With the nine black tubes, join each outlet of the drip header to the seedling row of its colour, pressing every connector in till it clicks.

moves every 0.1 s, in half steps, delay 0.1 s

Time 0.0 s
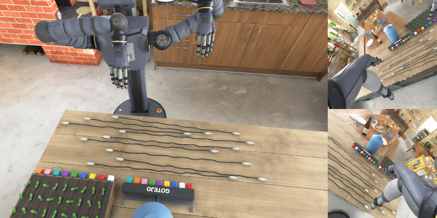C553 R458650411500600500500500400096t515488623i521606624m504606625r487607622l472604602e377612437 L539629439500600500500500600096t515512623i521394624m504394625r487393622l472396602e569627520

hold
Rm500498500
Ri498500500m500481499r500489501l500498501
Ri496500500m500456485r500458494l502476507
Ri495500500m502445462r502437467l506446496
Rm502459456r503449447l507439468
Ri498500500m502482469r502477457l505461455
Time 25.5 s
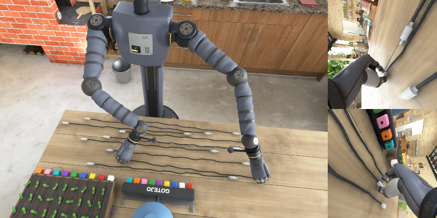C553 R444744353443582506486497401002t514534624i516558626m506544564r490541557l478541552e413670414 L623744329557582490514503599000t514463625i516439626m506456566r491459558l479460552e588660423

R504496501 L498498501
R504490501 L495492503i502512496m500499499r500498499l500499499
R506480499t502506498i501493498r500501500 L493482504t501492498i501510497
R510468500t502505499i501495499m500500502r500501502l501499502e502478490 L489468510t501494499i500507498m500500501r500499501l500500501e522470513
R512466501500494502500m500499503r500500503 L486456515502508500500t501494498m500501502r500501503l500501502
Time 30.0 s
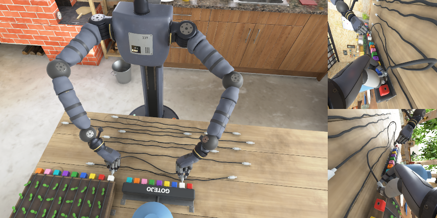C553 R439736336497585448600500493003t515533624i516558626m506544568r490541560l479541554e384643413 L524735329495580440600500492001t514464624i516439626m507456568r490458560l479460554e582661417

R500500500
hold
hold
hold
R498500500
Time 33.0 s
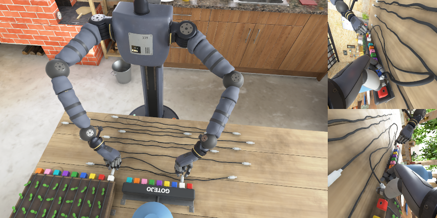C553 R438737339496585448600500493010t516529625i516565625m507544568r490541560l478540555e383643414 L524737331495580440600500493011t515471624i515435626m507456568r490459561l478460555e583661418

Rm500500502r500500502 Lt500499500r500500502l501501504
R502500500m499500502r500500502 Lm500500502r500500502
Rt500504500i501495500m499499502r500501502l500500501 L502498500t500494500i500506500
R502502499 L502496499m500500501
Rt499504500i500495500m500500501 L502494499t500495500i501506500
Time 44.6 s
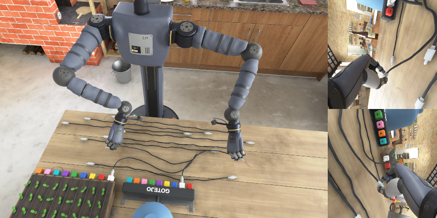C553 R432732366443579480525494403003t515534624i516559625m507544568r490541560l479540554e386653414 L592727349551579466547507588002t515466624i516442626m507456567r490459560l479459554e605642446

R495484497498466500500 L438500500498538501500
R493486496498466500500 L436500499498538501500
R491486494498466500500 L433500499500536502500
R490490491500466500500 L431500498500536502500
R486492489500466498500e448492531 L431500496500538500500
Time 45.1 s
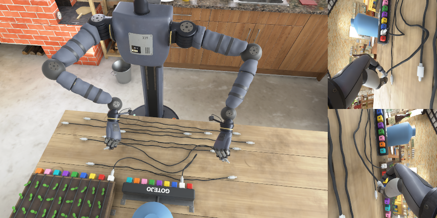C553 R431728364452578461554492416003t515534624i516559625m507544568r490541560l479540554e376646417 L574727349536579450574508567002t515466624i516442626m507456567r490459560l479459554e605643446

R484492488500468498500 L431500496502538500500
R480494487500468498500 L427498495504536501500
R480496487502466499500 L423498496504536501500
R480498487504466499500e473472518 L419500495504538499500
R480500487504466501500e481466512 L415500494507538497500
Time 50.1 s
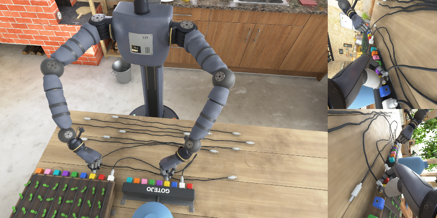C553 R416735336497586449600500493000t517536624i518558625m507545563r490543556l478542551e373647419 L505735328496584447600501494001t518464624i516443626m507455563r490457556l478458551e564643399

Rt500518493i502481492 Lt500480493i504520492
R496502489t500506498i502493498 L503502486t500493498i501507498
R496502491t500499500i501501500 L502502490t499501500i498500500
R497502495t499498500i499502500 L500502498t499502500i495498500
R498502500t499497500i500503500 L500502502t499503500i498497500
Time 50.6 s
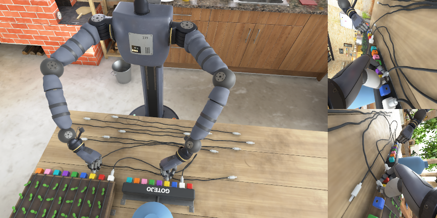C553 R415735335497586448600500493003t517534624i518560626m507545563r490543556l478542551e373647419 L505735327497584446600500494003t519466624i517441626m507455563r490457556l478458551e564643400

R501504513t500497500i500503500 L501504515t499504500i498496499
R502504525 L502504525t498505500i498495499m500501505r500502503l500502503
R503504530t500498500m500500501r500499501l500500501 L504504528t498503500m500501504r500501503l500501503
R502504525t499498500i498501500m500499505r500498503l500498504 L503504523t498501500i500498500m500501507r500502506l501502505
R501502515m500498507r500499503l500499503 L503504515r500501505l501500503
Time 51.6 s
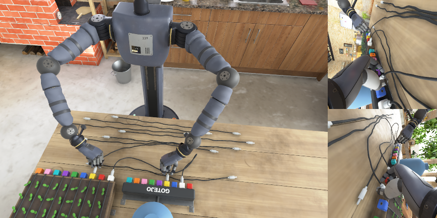C553 R416737341496585448600500493010t516529624i516564626m506543571r490541564l478540557e369646422 L506737333497584446600500495010t515471624i515435626m506456572r490459565l478460558e568643402

R502502500t500505500i500494500 L500502498t500495500i501506500
Rt500504500i500494500 Lt500495500i500506500
Rt500504500i501494500 Lt500496500i500506500
Rt500504500i501494500 Lt500496500i501506500
Rt500504500i501495499 L498498500t500495500i501506499
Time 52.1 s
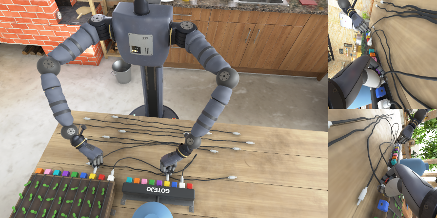C553 R416737341496586448600500493000t515536624i516555626m506543575r490540566l479539560e369646422 L506737332497584446600500494000t515463625i516444626m506457574r490460566l479461559e568643402

R499498498t500501500i500497499 L499498498t500498500i501504499
R499498496t500506498i501492497m500500499l500501499 L499498496t500493498i501509497m500500499r500500499l500500499
R498496491t501510497i502488496m500500497r500500497l500500498 L500498490t501488496i502513496m500500497r500500497l500500497
R497496485t501511496i502487496l501500497 L499496485i502514496l501500497
R494498480t500512496i502487495m500500497r500500497l501500497 L500496482t500487495i502514495m500500497r500500497
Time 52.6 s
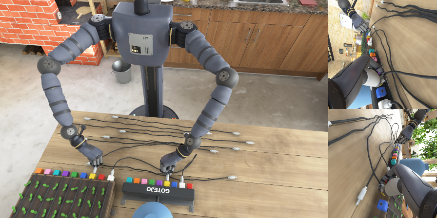C553 R416737340497586449600500493000t516537625i517553626m506544573r490540564l479539558e369646421 L506737332496584446600501494000t516462625i517447626m506457572r490460564l479461557e568643401

R493500478t500513495i502486494m500500497r500500497 L501498478t500485495i502515494m500500497r500500497l501499498
R495500478t499514495i502486494m501500497r500500497l500500497 L503500478m500500497l500500498
Rm501500497r500500497 L503500478m500500497r500500497l500500498
R494498480m500500497r500500497l500500498 Lm500500497r500500497l500500498
Rm500500497l500501498
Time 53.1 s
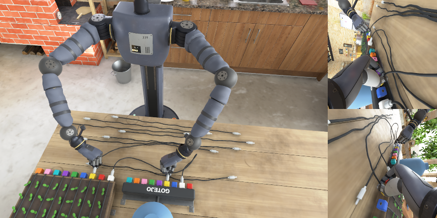C553 R416737340497586449600499493000t517538624i517551625m507544568r491540560l479539554e371647421 L506736331496585447600501494000t517463625i517449625m506457568r490460560l479461554e566643401

Lm500500497r500499498l500499498
R495502478m500500497r499501498 L499502477
R498502475 L498502475
R495502470m500501498l500501499 L499502469m500499498r499499499l500499499
R490500463 L502500464
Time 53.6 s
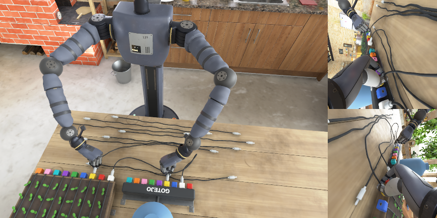C553 R416737339497586449600499494000t518538624i517551625m506544564r490540557l479540552e371647420 L505737331496585447600501494000t517463625i517450625m506457564r490459558l479460552e566644401

R489500460i502487495m500501499r500502499l500501499 L504500458
R488498456 L503500460m500499499r500499499l500499499
L507498463
R487496466 L506498464
R491498477 L505498477
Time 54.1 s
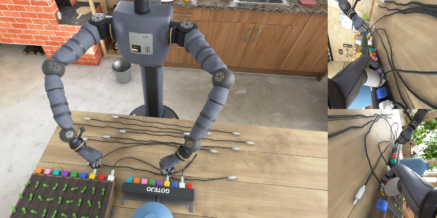C553 R416737338498586450600499494000t519538624i517551625m506545563r490542556l478541551e373649419 L505737330496585447600501493000t518463625i517449625m506455562r490458556l478458551e563645400

R496498491 L502500490
R498498500498502501500 L500500498
R501498504 L501498504
R501498504 L501498504
hold
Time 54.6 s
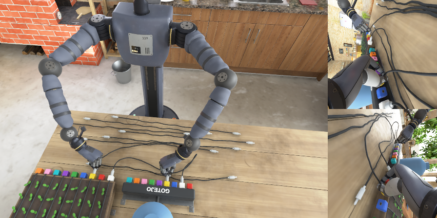C553 R416738339496586449600500493000t517538624i517551625m506545563r490542556l478541551e371647420 L505737330497584446600500495000t517463625i517449625m506455562r490458556l478458551e566644401

Rt499509497i502491497r500501499 Lt499486496i502512496r500499500
Rt499508498i502492498r500501500 Lt498490497i501508498
Lm500500501l500500501
Rt499504498i500497498m500499503r500499502l500499501 Lt499494498i501503499m500501503r500501502l501501502
R500498500t498497499i498507500m500500506r500498506l501498505 L500498500t499502499i499494500m500501506r500501504l501501503
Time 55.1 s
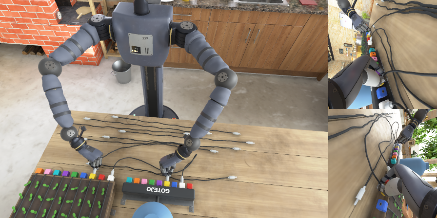C553 R416737339497586449600500493000t517537625i518551626m506545563r490543556l478541551e371647421 L505737330497584446600500494000t516463625i517449625m506455563r490457556l478458551e566644401

Rt498493500i498513500m500498508l501498507 Lt498507499i498487500m500501510r500502508l501502504
R498496500t498492500i498515499m500499508l500499504 L500496500t499507499i498483500m500501509l501502507
R499482504i499510499m500500502r500500502l500500502 L500482502t499506499i499489498
R500468508500502500500i499504500m500500502r500500502l500500502 L503470507t500502500i500496499m500500502r500500502l500501504
R500462510498508500500t500499500m500500502 L508458510500494500500r500500502
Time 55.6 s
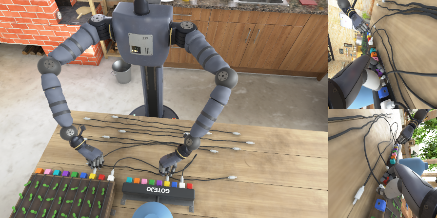C553 R416735339496586448600500493011t515528624i515565625m507544572r490541562l478539557e370645421 L505735330497584446600500494010t515471624i515435625m506457574r490459565l479461559e566642401

R500464510499516498500t500501500r500500502 L516452512500488502500
R498474508497526497500t500501500i500499500r500500502 L526454510497478503500
R501482506495534497500l501500501 L539464507495470503500
R501488504494536499500r500499501 L549478503495468503500
R499488504494536499500 L555488503495466505500
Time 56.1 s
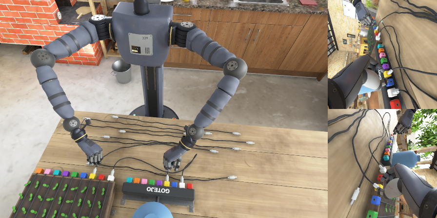C553 R416728341487584447596497472010t515529624i515565625m507543574r490541565l479539559e366637423 L512724333505583444599503513010t515471624i515435625m506457574r490460566l479461560e574633405

R499488506494536499500 L557498501495466503500
R497488505494538499500 L558502499495466503500
R497490505494538499500 L556502497493466503500e530514528
R495492505496536501500e502500499 L556502499496466501500e525512524
R493494504496536501500e500514500 L556500497496466499500e518510519
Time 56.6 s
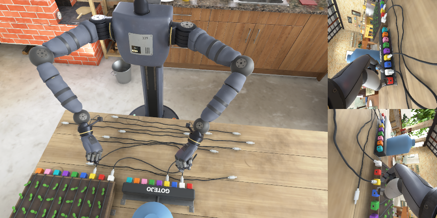C553 R414725342470582451581494441010t515529624i515565625m507543574r490540566l479539560e367633423 L528723333520580444590507543010t515471624i515435625m506457574r490460566l479461560e584636413

R490496506496538501500e498524501 L556504499496466499500e515510516
R488498506498538501500e498530501 L556502499496466501500e518520521
R488500506498538501500e502532500 L556502499498466500500e516520518
R490504506498536501500 L558502497499466498500e513512515
R493504504498536501500 L559502495498466500500e506502508
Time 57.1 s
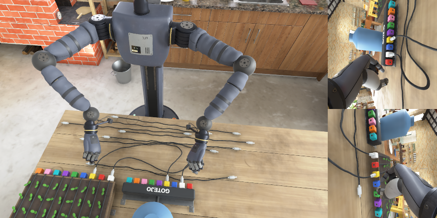C553 R411724344454580462556492417010t515529624i515565625m507543574r490540566l479539560e366639423 L544724332537579451572508568010t515471624i515435625m506457574r490460566l479461560e589640419

R491506502500538502500 L556502497500466500500e500502500
R491506502501538502500 L556502497500464498500
R489508502501538502500 L559502495500464498500
R492510500501536502500 L559500495502466500500
R494510501502536500500 L558500497504466501500
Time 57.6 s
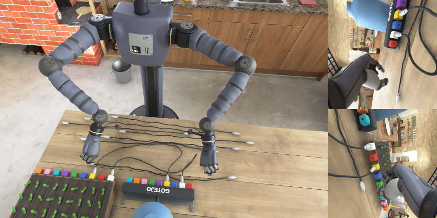C553 R408726346443580480524493403010t515529624i515565625m507543574r490540566l479539560e373643419 L560724332551579465547508588010t515471624i515435625m506457574r490460566l479461560e590641420

R494510501502538500500 L559502495504466499500
R494512499502538499500e541516481 L557502495504466501500
R497512497502538499500 L557504495502466500500
R497512497502536499500 L557508495504466501500e487502485
R496514499503536497500 L555516494504466501500e482502481
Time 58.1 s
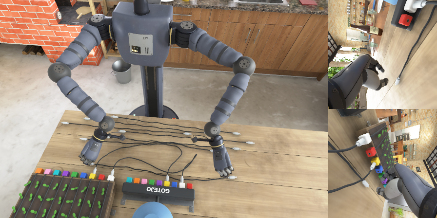C553 R407729346441580503490496401010t515529624i515565625m507543574r490540566l479539560e383648414 L576725331558580486517506598010t515471624i515435625m506457574r490460566l479461560e589641419

R497514497503536497500 L545526494503466503500
R497514497501536496500 L531538497503470503500
R498522500502526499500 L519540498504480501500
R499524498500514500500 L508534500502490500500
R500518500500506500500 L500520500
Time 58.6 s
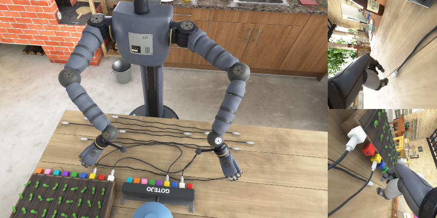C553 R406734347446582521462498408010t515529624i515565625m507543574r490540566l479539560e392655412 L585734331557582503492502600010t515471624i515435625m506457574r490460566l479461560e583645413

hold
hold
hold
R500514500 L502514500
R500528500500498500500 L502528499
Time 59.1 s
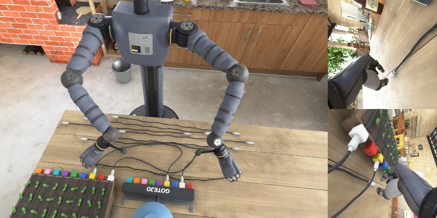C553 R406736347447582522460498408010t515529624i515565625m507543574r490540566l479539560e394657412 L585736331557582503491502600010t515471624i515435625m506457574r490460566l479461560e582647412

R502534500 L500534500
R500530500 L500530500
R500528500 L500526500
R500520500 L500518500
R500510500 L500510500
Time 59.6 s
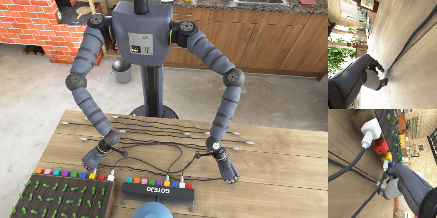C553 R406744346446582521461498408010t515529624i515565625m507543574r490540566l479539560e397662413 L586744331557582503491502600010t515471624i515435625m506457574r490460566l479461560e579652411

hold
hold
Rt501504500i501496500 Lt501495500i500503500
Ri500496500
Rt501504500i500496500 Li500504500
Rt501504500i500495500 Lt501495500i500504500
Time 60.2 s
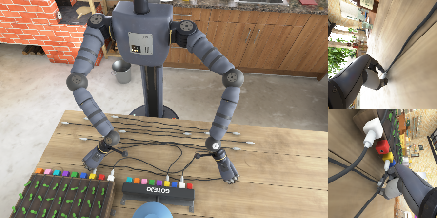C553 R406744347446582521461498408007t514531624i515563625m507543574r490540566l479539560e398662413 L585744331557582503491502600007t514469624i515436625m506457574r490460566l479461560e579652411

Rt501504500i501495500 Lt501495500i500504500
Rt501505500i501494500 Lt502495500i501505500
Rt501503499i501496499 Lt501499500i500504500
R500504502t501507498i501492497m500500497r500501498l500500498 Lt502495498i501505498m500500499r500500499l500500499
Rt501508497i501491496r500500497 Lt502491497i502509497m500500497r500500497l501500497
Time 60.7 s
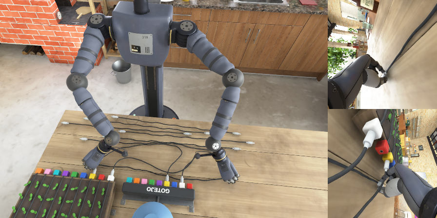C553 R406744346446582521461498408003t514534625i516560626m507543574r490540566l479539560e398662413 L585744330557582503491502600002t514465625i515439626m506457574r490460566l479461560e579652411

Rt501510497i502489496m500500497l501500497 Lt502490497
Ri502490497m500500497r500500497 Lm500500497r500500497l501499497
Rm500500497r500500497l501500497 Li501509497m500500497r500500497l501500497
Rm500500497r500500497 Lm500500497r500500497
Lm500500497r500500497l500500498
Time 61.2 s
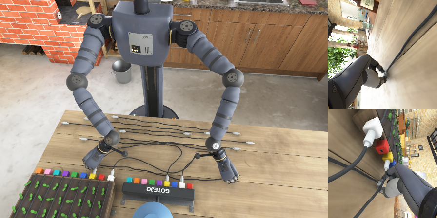C553 R406744347446582521461498408002t514535624i516559626m507544569r491540561l480539555e398662413 L586744330557582503491503600001t514464624i516440625m506456570r490460562l479461555e579652411

Rm500500497r500500497l500500498
R500502500 L500502502m500500497r500499497l500500498
R500500500 L497500503
R500496500m500500497r499501498l500501498 L491496502m500500497l500499498
R496492499 L485490501m500500497r499499498e497488493
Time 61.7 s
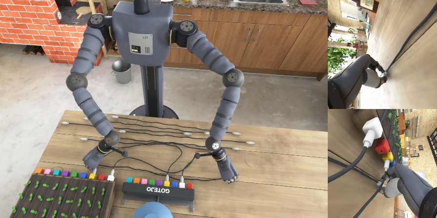C553 R406744347446582521461498408002t514535624i516559626m507544566r491540558l479539553e398662413 L585744331557582503491502600001t514464624i516440625m507456566r490459558l479461553e579652411

R487490503t501506498i500493498m500501498r499502499l500501499 L474476506t500495498i501506498m500499498r499499499
R475490509t501504499i500495499m500501501r500502501l500501501e475484500 L459460517t500496499i501505499m500499500r500499501l500499501
R464490512m500500503r500501502 L444450528499508498500m500500502r500500502
R458488513i501494498r500500503l500500502 L431446533497522497500i501504499m500501503r500500502l500500502
R456488514500492500500m500500503 L423452531497532497500i501506498
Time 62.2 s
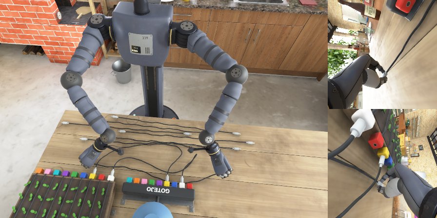C553 R400742348446582521461498408003t515534624i516560626m507544566r490542558l478541553e392659413 L575735335558581500496503600002t514464624i516440626m507456565r490458558l478459553e581647412

R453488516500480500500 L420462526497536497500t501494498e516480512
R455488516500470500500 L421476521497536497500t501493498i501507498m500499500e505486503
R459486519502464499500 L431486515497536497500i501506498m500499499r500500499l501500499e503494503
R467478519502462499500 L442494509496536499500t500496499i500504499l501500500e503496503
R477470521502462499500 L455498508498536500500m500500501r500500501
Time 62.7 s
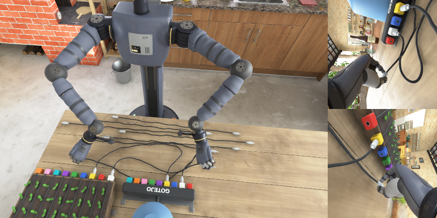C553 R389738352443582509484499401003t515534624i516559626m507544568r490541560l478541554e375653419 L555727339557579477529507596002t514464624i516440625m507455566r490458559l479460553e585642415

R491464522500462500500 L466500506498536500500l500500501
R501464521500462500500e451460532 L474500506498536501500t501495499e523510526
R512468517500460498500e463462526 L480500506498536501500e524512528
R524470512502460499500 L486500505500536502500
R531476507502462499500 L487500503500538502500
